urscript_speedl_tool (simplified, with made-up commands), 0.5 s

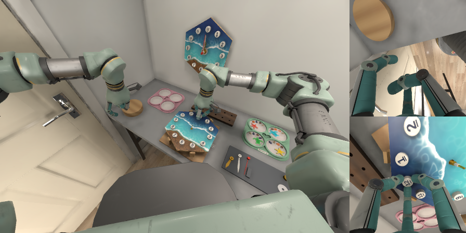R 142 486 427, 0 100 0, -100 0 -1, 19, tips 0 -18 147, 15 8 147, -16 9 147. L -248 407 383, -18 98 7, 91 19 -36, 46, tips 0 -29 102, 28 -16 147, -28 -16 147. Base. Camera 558, 0 76 65, 100 0 0

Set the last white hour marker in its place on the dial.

right: speedl(in_tool([0.000, 0.000, -0.029, 0.00, 0.00, -0.12]), a=5)
right: rq_move(196)
right: set_thumb([0.000, -0.015, 0.001])
right: set_index([0.013, 0.007, 0.000])
right: set_middle([-0.013, 0.007, 0.001])
left: speedl(in_tool([0.000, 0.000, 0.000, 0.00, 0.00, 0.00]), a=5)
left: rq_move(173)
left: set_thumb([0.000, 0.000, 0.000])
left: set_index([0.000, 0.000, 0.000])
left: set_middle([0.000, 0.000, 0.000])
set_base([0.000, 0.000, 0.000])
